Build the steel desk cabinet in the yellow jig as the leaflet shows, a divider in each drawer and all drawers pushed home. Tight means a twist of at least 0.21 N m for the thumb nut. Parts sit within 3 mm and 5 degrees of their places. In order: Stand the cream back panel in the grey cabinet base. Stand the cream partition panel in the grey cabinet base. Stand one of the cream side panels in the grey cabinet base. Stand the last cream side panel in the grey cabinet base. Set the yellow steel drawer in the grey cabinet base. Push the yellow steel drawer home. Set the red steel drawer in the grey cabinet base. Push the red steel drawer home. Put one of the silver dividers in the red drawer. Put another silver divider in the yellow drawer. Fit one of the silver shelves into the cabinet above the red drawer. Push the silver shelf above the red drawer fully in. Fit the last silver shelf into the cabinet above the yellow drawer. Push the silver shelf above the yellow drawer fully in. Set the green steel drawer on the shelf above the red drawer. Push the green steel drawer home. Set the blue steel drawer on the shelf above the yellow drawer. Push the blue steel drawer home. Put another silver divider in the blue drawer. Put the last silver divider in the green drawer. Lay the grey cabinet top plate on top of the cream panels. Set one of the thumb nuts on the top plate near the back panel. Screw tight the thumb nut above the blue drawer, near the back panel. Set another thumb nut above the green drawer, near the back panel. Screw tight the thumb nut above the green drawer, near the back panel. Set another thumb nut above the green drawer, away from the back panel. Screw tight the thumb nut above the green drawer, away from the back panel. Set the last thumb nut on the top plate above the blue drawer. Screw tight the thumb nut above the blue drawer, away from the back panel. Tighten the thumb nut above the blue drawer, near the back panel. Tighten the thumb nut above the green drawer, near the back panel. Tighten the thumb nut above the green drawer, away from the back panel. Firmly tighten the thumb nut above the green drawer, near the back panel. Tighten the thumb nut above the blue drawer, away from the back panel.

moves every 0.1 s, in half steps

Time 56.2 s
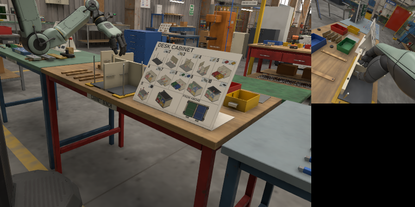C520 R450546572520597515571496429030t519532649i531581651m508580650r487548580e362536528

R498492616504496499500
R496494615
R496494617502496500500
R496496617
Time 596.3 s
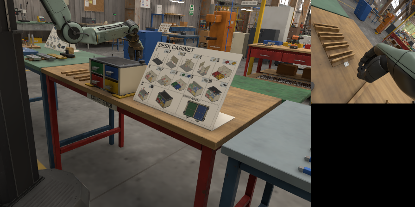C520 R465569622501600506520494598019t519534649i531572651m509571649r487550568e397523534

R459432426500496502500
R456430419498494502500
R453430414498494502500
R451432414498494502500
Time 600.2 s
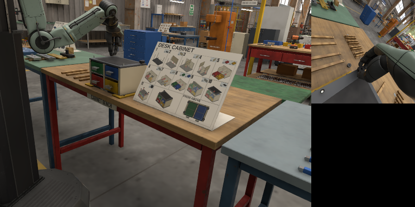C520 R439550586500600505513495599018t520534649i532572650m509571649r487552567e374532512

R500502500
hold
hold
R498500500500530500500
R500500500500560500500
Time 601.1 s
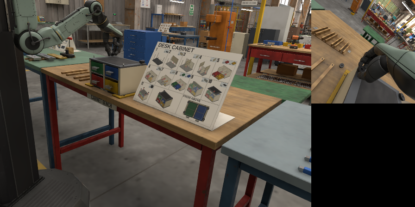C520 R439550585503600504572495570019t519534649i532571650m509572649r487552567e363533506

R500500500500540498500t501506499i499497499m500498499
Rt500499500i500501500m501500500
R500500500500502500500m500501500
R500500500i500501500m500501500
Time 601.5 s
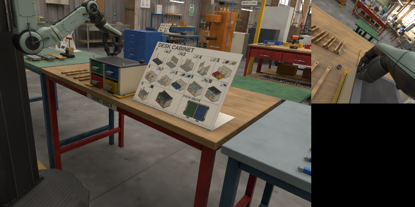C520 R439550585504600503579495560022t518532649i532573651m509573650r487552567e363533506

Rt501500500i500501500m500501500
Rt501498500i500503500m500503500
Rt501494499i500508499m500508499r500499503
Rt501492500i499511500m500511500r500497507
Rt500491500i499512500m500511501r500497508
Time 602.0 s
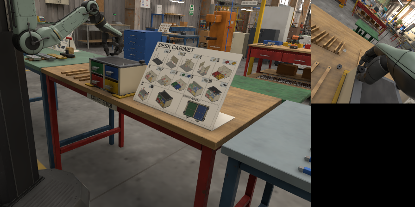C520 R439550585504600503579495561036t519527649i531581650m509581649r487550571e363533506

Rt500491500i499511500m500510501r500499507
Rt500495500r500500505
Rt500499500i500503500
Rr500500502
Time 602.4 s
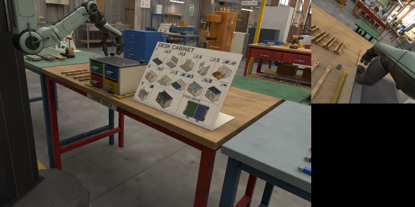C520 R439550585504600503579495561053t519520649i531592650m509591650r487549579e363533506

hold
hold
R507500503494500509500
R503500507487500517500
R465498519490500512500
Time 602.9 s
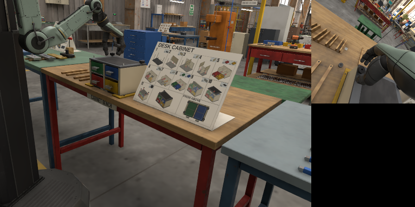C520 R438550586497600498580504560052t519520649i531592650m509591650r487549580e367533510

R431498522
R460500485
R514498444
R549500427500500502500m499499499
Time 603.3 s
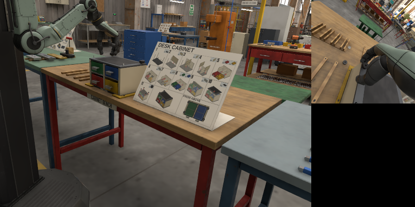C520 R432549584497600498579504561057t519520649i531592650m511601652r487549580e364533507

R559504436m497490498
R538504497i498493499
R502498563i499495499m500499500
R455498574i500499500
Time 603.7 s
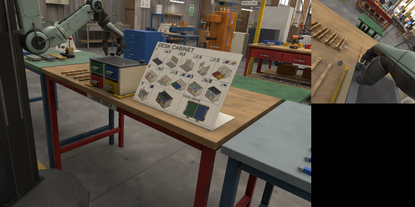C520 R438550585495600497579505561052t519520649i531591650m508591650r487549580e367533510

R428500547m500501500
R461500489
R517498442
R551500425
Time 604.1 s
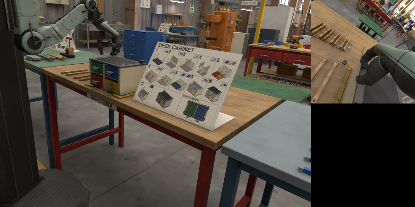C520 R434549582496600498579504561057t519520649i532594650m509598651r487549580e364533507

R557502436m499491499
R534502497
R502500565m500499500
R457500574
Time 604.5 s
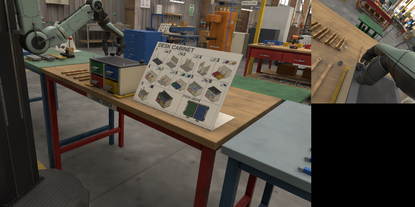C520 R438550585496600497579505561052t519520649i531591650m508591650r487549580e367533510

R427500545
R461500487
R517498440
R551500425
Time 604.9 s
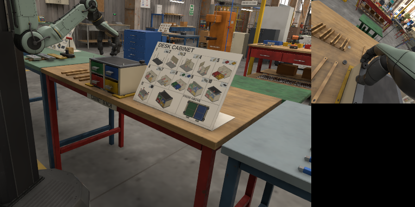C520 R432549584497600497579504561057t519520649i531591650m510600651r487549580e364533507

R557502436m498491499
R536502497m499496499
R502500565m500499500
R455500574
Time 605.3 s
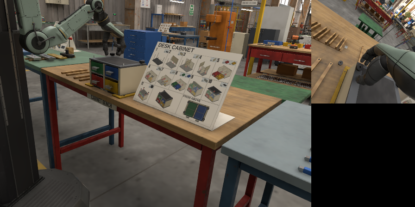C520 R438550585496600497579505561052t519520649i531591650m508591650r487549580e367533510

R427500545m500501500
R461500489
R517498440
R550500423
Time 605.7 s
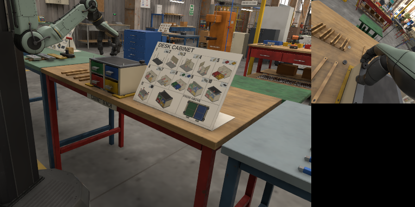C520 R434549582496600498579504561058t519520649i532595650m509599651r487549580e364533507

R557502436m499491499
R535502499
R502500565i499496500
R457500574i500499500
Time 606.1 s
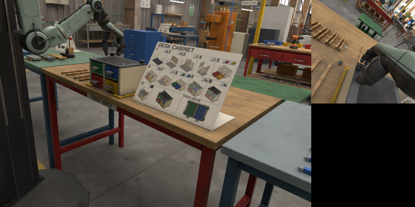C520 R438550585496600497579505561052t519520649i531591650m508591650r487549580e367533510

R427500543
R461498487i500501500
R517498442
R551500425
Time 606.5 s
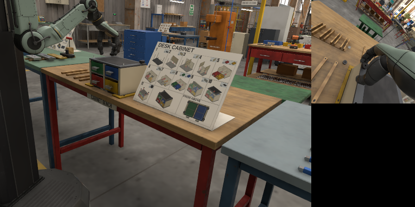C520 R434549582496600498579504561058t519520649i532595650m509599651r487549580e364533507

R557504436
R536504499i498492499m499496499
R502498565m500499500
R455498574i500499500
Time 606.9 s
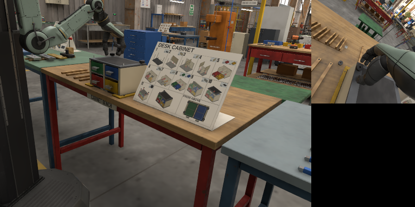C520 R438550585496600497579505561052t519520649i531591650m508591650r487549580e367533510

R427500545m500501500
R463500487
R517498440
R551500425
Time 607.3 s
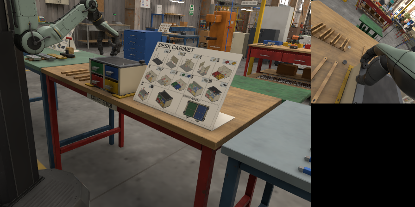C520 R434549582496600498579504561058t519520649i532595650m509599651r487549580e364533507

R557502436m498491499
R534502497
R502500565i499496500m500499500
R455500574i500499500
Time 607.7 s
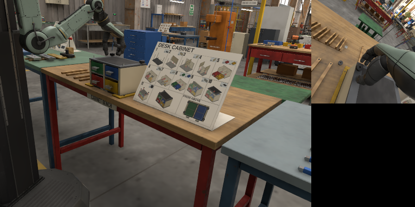C520 R438550585496600497579505561052t519520649i531591650m508591650r487549580e367533510

R427500545
R463498489i500501500
R517498442
R551500425
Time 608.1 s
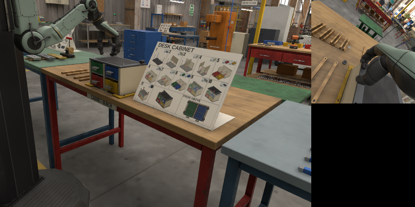C520 R434549582496600498579504561057t519520649i532595650m509598651r487549580e364533507

R557504436
R534504497i498493500m500496500
R508500562i499496500m500499500
R499498559i500499500
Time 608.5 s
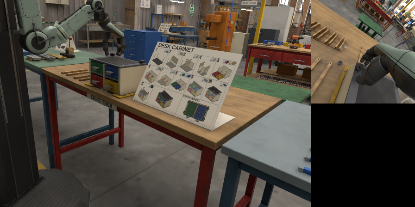C520 R440550585496600497579505561052t519520649i531591650m508591650r487549580e367533510

Rm500501500
hold
hold
hold
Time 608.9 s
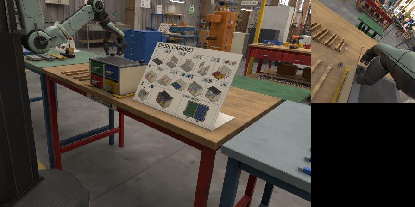C520 R440550585496600497579505561052t519520649i531591650m508592650r487549580e369533512

hold
R457500519
R423500525
R459500488
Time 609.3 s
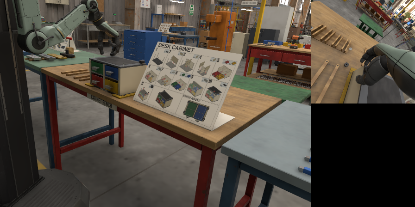C520 R431550588496600497579505561052t519520649i531591650m508592650r487549580e366533509

R516498444
R549500427
R557504436m498491499
R536504497m499496499
